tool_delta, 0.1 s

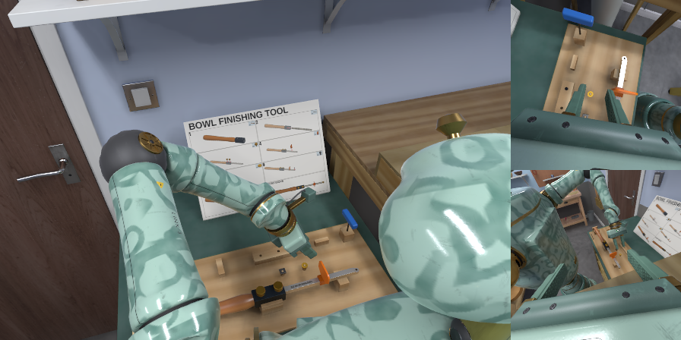R 430 395 408, -91 40 -4, -6 -4 100, 110. L 101 689 533, 50 85 16, 29 1 -96, 36. Base. Camera 1664, -2 64 77, 100 3 0

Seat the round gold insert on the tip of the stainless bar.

R500500500 L495497504494499509500
